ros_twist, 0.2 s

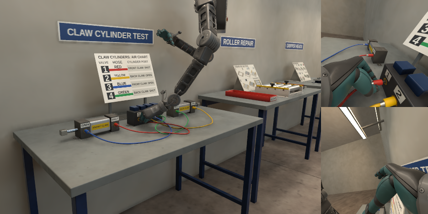R 299 118 520, -34 85 -41, 60 53 60, 96, tips 15 -12 123, 21 106 124, 4 106 125, -13 107 122. L 334 547 40, 58 -37 -72, -53 -84 0, 3, tips 14 -32 124, 16 -54 125, 7 -45 63, -10 -43 56. Base. Camera -112 1824 413, 25 -94 -21, -97 -26 1

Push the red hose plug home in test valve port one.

right_twist: {linear: {x: 0.000, y: 0.000, z: 0.000}, angular: {x: 0.00, y: 0.00, z: 0.00}}
right_gripper: {position: 0.096}
right_thumb: {thumb_x: 0.000, thumb_y: 0.000, thumb_z: 0.000}
right_index: {index_x: 0.000, index_y: 0.000, index_z: 0.000}
right_middle: {middle_x: 0.000, middle_y: 0.000, middle_z: 0.000}
right_ring: {ring_x: 0.000, ring_y: 0.000, ring_z: 0.000}
left_twist: {linear: {x: -0.012, y: 0.006, z: -0.001}, angular: {x: 0.00, y: 0.00, z: 0.00}}
left_gripper: {position: 0.000}
left_thumb: {thumb_x: -0.025, thumb_y: 0.127, thumb_z: 0.048}
left_index: {index_x: -0.026, index_y: -0.128, index_z: 0.063}
left_middle: {middle_x: 0.000, middle_y: 0.000, middle_z: 0.000}
left_ring: {ring_x: 0.000, ring_y: 0.000, ring_z: 0.000}
cmd_vel: {linear: {x: 0.000, y: 0.000}, angular: {z: 0.00}}
